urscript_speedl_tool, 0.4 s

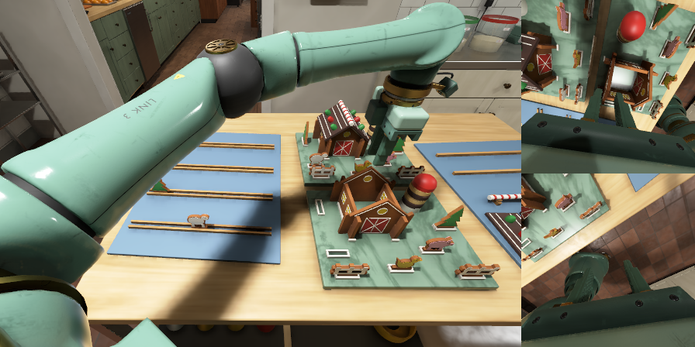R 374 286 85, 0 100 1, 95 1 -32, 55. L 236 304 382, 0 100 1, 0 1 -100, 23. Base. Head 34 43. Camera 465, 0 68 73, 100 0 0

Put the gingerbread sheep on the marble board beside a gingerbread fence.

speedl(in_tool([0.000, 0.000, 0.000, 0.00, 0.00, 0.00]), a=5) # right
rq_move(128) # right
speedl(in_tool([-0.001, 0.000, -0.008, 0.00, 0.00, 0.00]), a=5) # left
rq_move(201) # left
set_base([0.000, 0.000, 0.000])
set_head([0.00, 0.00])
